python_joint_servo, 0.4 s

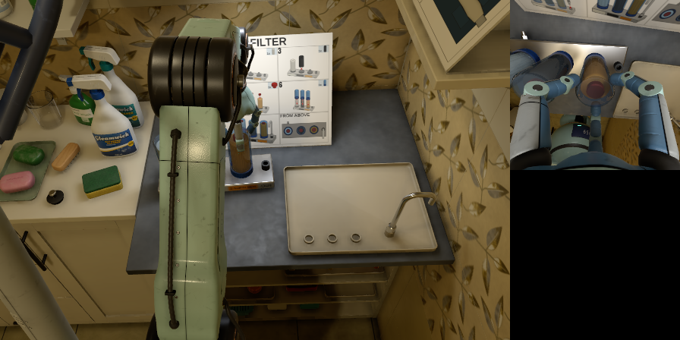R joints -18 25 92 -3 56 111, 491 159 156, 0 0 -100, -2 -100 0, 53, tips 0 -34 146, 30 16 146, -29 19 146. Torso joints 280. Base. Camera -166 -179 910, 58 27 -77, 37 -93 -4
arm.servo_j([-0.315, 0.439, 1.607, -0.055, 0.969, 1.933])
arm.gripper.move(0.053)
arm.move_thumb(0.000, -0.034, 0.146)
arm.move_index(0.030, 0.016, 0.146)
arm.move_middle(-0.029, 0.019, 0.146)
torso.move(0.280)
base.move(0.000, 0.000, 0.000)

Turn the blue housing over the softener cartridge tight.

arm.servo_j([-0.314, 0.442, 1.602, -0.053, 0.976, 1.909])
arm.gripper.move(0.058)
arm.move_thumb(0.000, -0.038, 0.146)
arm.move_index(0.033, 0.019, 0.146)
arm.move_middle(-0.033, 0.020, 0.146)
